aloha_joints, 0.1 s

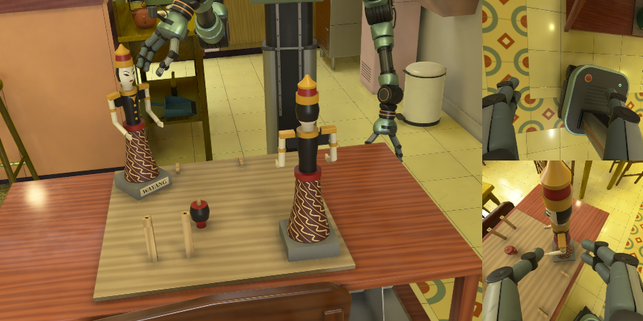R joints 45 -2 87 -30 -98 121, 688 -331 1145, 48 -46 -74, -69 -72 0, 57, tips 0 -38 146, 12 36 146, -12 36 147. L joints -40 17 72 57 -20 62, 108 339 578, 29 -13 -95, 16 -97 19, 126, tips 0 75 145, 12 -74 147, -12 -74 147. Torso joints 785. Base. Camera 2010 42 1571, -88 -11 -46, -9 99 -6
[-0.698, 0.301, 1.248, 0.989, -0.353, 1.085, 1.00, 0.000, 0.075, 0.145, 0.012, -0.074, 0.147, -0.012, -0.074, 0.147, 0.789, -0.043, 1.516, -0.530, -1.709, 2.120, 0.45, 0.000, -0.038, 0.146, 0.012, 0.036, 0.146, -0.012, 0.036, 0.147, 0.785, 0.000, 0.000, 0.000]

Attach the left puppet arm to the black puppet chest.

[-0.698, 0.301, 1.249, 0.988, -0.353, 1.086, 1.00, 0.000, 0.075, 0.145, 0.012, -0.074, 0.147, -0.012, -0.074, 0.147, 0.750, -0.128, 1.647, -0.643, -1.745, 2.065, 0.46, 0.000, -0.038, 0.146, 0.012, 0.037, 0.146, -0.012, 0.037, 0.147, 0.785, 0.000, 0.000, 0.000]
